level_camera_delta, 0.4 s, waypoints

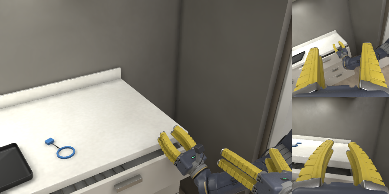R 80 640 877, -57 -37 73, 79 0 61, 41. L 249 492 584, -28 7 96, 94 20 26, 110. Camera 696, 0 49 87, 100 0 0

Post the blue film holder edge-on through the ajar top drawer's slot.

R388465464476466460466 L500500500500500500501
